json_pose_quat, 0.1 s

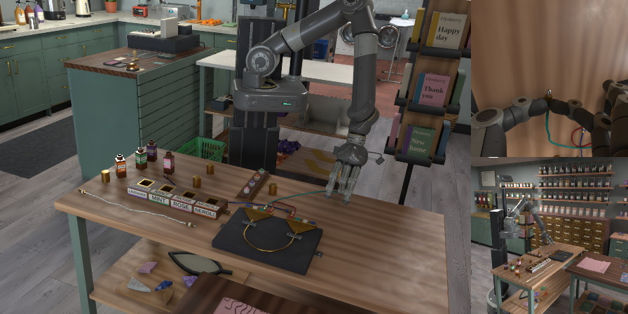R 484 254 50, 31 -19 -93, 80 -48 36, 2, tips 0 -15 158, 30 95 177, 0 10 160, -30 94 176. Base. Camera 1697 -200 746, -90 6 -42, 5 100 5
{"arm": {"position": [0.484, 0.254, 0.050], "rotation": [0.160, 0.855, 0.485, 0.092], "gripper": 0.002, "thumb": [0.000, -0.015, 0.158], "index": [0.030, 0.095, 0.177], "middle": [0.000, 0.010, 0.160], "ring": [-0.030, 0.094, 0.176]}, "base": [0.000, 0.000, 0.000]}

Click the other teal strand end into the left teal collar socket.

{"arm": {"position": [0.490, 0.246, 0.050], "rotation": [0.211, 0.890, 0.394, 0.089], "gripper": 0.000, "thumb": [0.000, 0.000, 0.148], "index": [0.030, 0.094, 0.177], "middle": [0.000, -0.015, 0.142]}}
